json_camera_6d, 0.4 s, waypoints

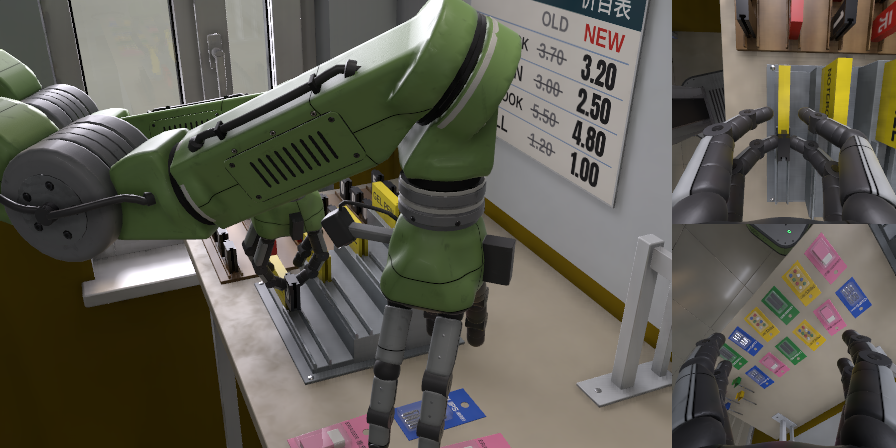R 77 124 577, 2 89 46, 39 -43 81, 126, tips 18 -74 147, 18 74 147, -18 74 147, -18 -74 147. L -69 65 1003, -5 74 67, 94 -19 28, 27, tips 19 23 148, 18 -20 147, -18 -12 145, -18 13 145. Base. Camera 1429, -2 -89 -46
{"right": {"position": [0.077, 0.124, 0.577], "rotation": [-0.922, -0.161, 0.353, 0.388, -0.433, 0.814], "gripper": 0.126, "thumb": [0.018, -0.074, 0.147], "index": [0.018, 0.074, 0.147], "middle": [-0.018, 0.074, 0.147], "ring": [-0.018, -0.074, 0.147]}, "left": {"position": [-0.069, 0.065, 1.003], "rotation": [-0.339, -0.643, 0.687, 0.939, -0.192, 0.284], "gripper": 0.027, "thumb": [0.019, 0.023, 0.148], "index": [0.018, -0.020, 0.147], "middle": [-0.018, -0.012, 0.145], "ring": [-0.018, 0.013, 0.145]}, "base": [0.000, 0.000, 0.000]}

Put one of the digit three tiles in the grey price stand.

{"right": {"position": [0.077, 0.124, 0.577], "rotation": [-0.922, -0.161, 0.353, 0.388, -0.433, 0.814], "gripper": 0.126, "thumb": [0.018, -0.074, 0.147], "index": [0.018, 0.074, 0.147], "middle": [-0.018, 0.074, 0.147], "ring": [-0.018, -0.074, 0.147]}, "left": {"position": [-0.069, 0.074, 1.007], "rotation": [-0.337, -0.648, 0.683, 0.940, -0.193, 0.281], "gripper": 0.027, "thumb": [0.019, 0.023, 0.148], "index": [0.018, -0.021, 0.147], "middle": [-0.018, 0.003, 0.139], "ring": [-0.018, -0.002, 0.139]}, "base": [0.000, -0.001, 0.000]}
